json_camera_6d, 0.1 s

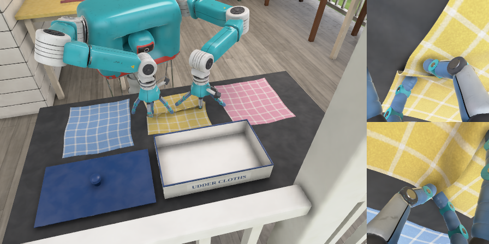R -126 -41 1065, 3 74 67, -4 67 -74, 0, tips 0 4 121, 79 0 121, 0 17 122, -75 0 122. L 70 -64 1095, 3 73 68, -5 68 -73, 17, tips 0 2 120, 96 0 109, 0 -28 122, -96 0 109. Base. Camera 719, -3 -73 -69
{"right": {"position": [-0.126, -0.041, 1.065], "rotation": [0.999, 0.005, -0.052, -0.042, 0.673, -0.738], "gripper": 0.000, "thumb": [0.000, 0.004, 0.121], "index": [0.079, 0.000, 0.121], "middle": [0.000, 0.017, 0.122], "ring": [-0.075, 0.000, 0.122]}, "left": {"position": [0.070, -0.064, 1.095], "rotation": [0.999, 0.014, -0.052, -0.048, 0.682, -0.730], "gripper": 0.017, "thumb": [0.000, 0.002, 0.120], "index": [0.096, 0.000, 0.109], "middle": [0.000, -0.028, 0.122], "ring": [-0.096, 0.000, 0.109]}, "base": [0.000, 0.000, 0.000]}

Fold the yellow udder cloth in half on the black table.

{"right": {"position": [-0.126, -0.041, 1.065], "rotation": [0.999, 0.003, -0.052, -0.040, 0.673, -0.739], "gripper": 0.000, "thumb": [0.000, 0.014, 0.114], "index": [0.079, 0.000, 0.121], "middle": [0.000, 0.000, 0.113], "ring": [-0.075, 0.000, 0.122]}, "left": {"position": [0.071, -0.063, 1.097], "rotation": [0.999, 0.014, -0.053, -0.048, 0.684, -0.728], "gripper": 0.017, "thumb": [0.000, 0.002, 0.122], "index": [0.096, 0.000, 0.109], "middle": [0.000, -0.028, 0.123], "ring": [-0.096, 0.000, 0.109]}, "base": [0.000, 0.000, 0.000]}
